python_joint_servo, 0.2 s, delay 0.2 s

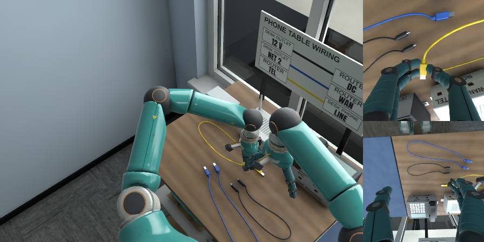R joints 151 37 -81 81 124 -98 -11, 436 56 280, 0 0 -100, 0 100 0, 126, tips 0 -75 146, 12 74 147, -12 74 147. L joints 134 74 -106 102 -71 74 112, 525 228 68, -1 -1 -100, 48 88 -1, 9, tips 0 13 145, 12 -13 146, -12 -13 146. Torso joints 361. Base. Camera -64 -253 1175, 37 54 -76, 78 -62 -7
right.servo_j([2.642, 0.641, -1.419, 1.409, 2.158, -1.711, -0.191])
right.gripper.move(0.126)
right.move_thumb(0.000, -0.075, 0.146)
right.move_index(0.012, 0.074, 0.147)
right.move_middle(-0.012, 0.074, 0.147)
left.servo_j([2.336, 1.290, -1.842, 1.784, -1.246, 1.296, 1.952])
left.gripper.move(0.009)
left.move_thumb(0.000, 0.013, 0.145)
left.move_index(0.012, -0.013, 0.146)
left.move_middle(-0.012, -0.013, 0.146)
torso.move(0.361)
base.move(0.000, 0.000, 0.000)

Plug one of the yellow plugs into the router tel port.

right.servo_j([2.638, 0.641, -1.420, 1.411, 2.157, -1.709, -0.192])
left.servo_j([2.331, 1.244, -1.892, 1.692, -1.230, 1.259, 2.292])
left.gripper.move(0.000)
left.move_thumb(0.000, -0.008, 0.134)
left.move_index(0.012, 0.004, 0.138)
left.move_middle(-0.012, 0.004, 0.138)
torso.move(0.362)
